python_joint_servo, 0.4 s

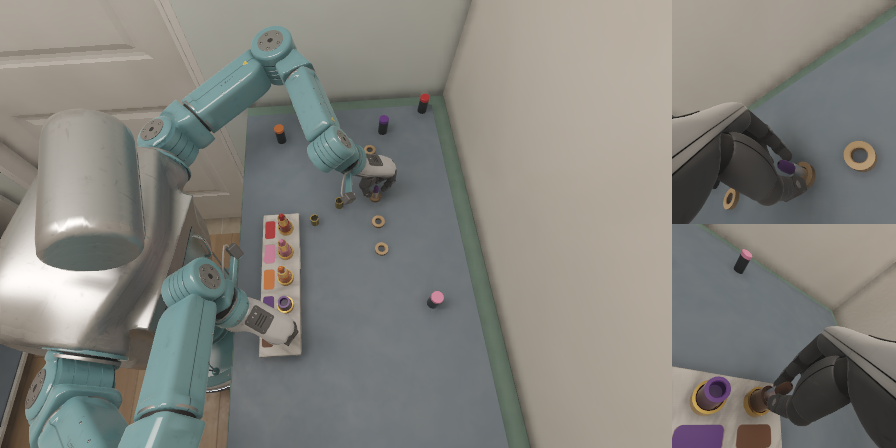R joints 145 25 -100 138 -91 93 -50, 412 -97 79, 1 1 -100, 94 -35 1, 1, tips 13 35 123, 16 57 125, 7 45 63. L joints 124 51 -100 116 64 -91 94, 572 257 43, 0 0 -100, -87 -50 0, 13, tips 15 -27 125, 16 -66 126, 6 -43 74. Torso joints 146. Base. Camera 551 -204 799, -8 43 -90, 99 12 -3
right.servo_j([2.526, 0.432, -1.748, 2.406, -1.587, 1.625, -0.877])
right.gripper.move(0.001)
right.move_thumb(0.013, 0.035, 0.123)
right.move_index(0.016, 0.057, 0.125)
right.move_middle(0.007, 0.045, 0.063)
left.servo_j([2.163, 0.884, -1.745, 2.021, 1.123, -1.590, 1.640])
left.gripper.move(0.013)
left.move_thumb(0.015, -0.027, 0.125)
left.move_index(0.016, -0.066, 0.126)
left.move_middle(0.006, -0.043, 0.074)
torso.move(0.146)
base.move(0.000, 0.000, 0.000)

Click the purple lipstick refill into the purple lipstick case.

right.servo_j([2.531, 0.433, -1.739, 2.398, -1.570, 1.631, -0.889])
right.gripper.move(0.000)
right.move_thumb(0.013, 0.035, 0.124)
right.move_index(0.015, 0.058, 0.125)
left.servo_j([2.160, 0.882, -1.745, 2.021, 1.121, -1.590, 1.643])
left.gripper.move(0.000)
left.move_thumb(0.015, -0.037, 0.125)
left.move_index(0.017, -0.055, 0.126)
left.move_middle(0.006, -0.044, 0.075)
